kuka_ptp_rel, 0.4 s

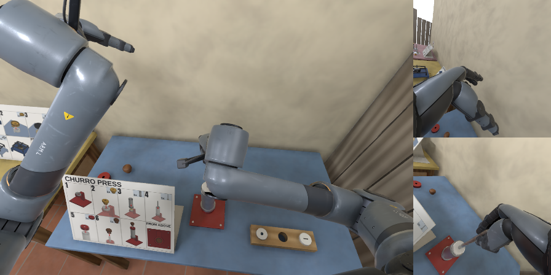R joints 27 41 -50 138 14 -100 68, 451 -73 1196, 0 -1 -100, 100 2 0, 3, tips 17 35 123, 24 55 125, 6 53 124, -14 43 56. L joints 44 31 -23 129 0 -100 110, 599 131 1499, 74 -45 -50, -58 -80 -13, 96, tips 17 13 122, 29 -106 123, 6 -107 125, -18 -107 121. Torso joints 904. Base. Camera 129 -13 1658, 67 -11 -74, -17 -99 0

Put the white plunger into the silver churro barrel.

R: PTP_REL {A1 -3.21, A2 0.80, A3 -3.42, A4 -2.81, A5 -4.56, A6 5.53, A7 0.85}
R: GRIP(0.0)
